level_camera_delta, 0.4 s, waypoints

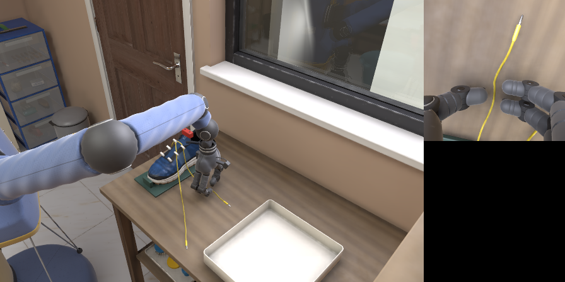R -27 949 1002, 1 100 0, -56 0 -83, 19, tips 0 -21 159, 15 20 160, -15 20 160. Base. Camera 961, -1 59 81, 100 2 0

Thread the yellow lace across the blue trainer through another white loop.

R499515499501497500499t500500500i500499500m500500500 B500500500
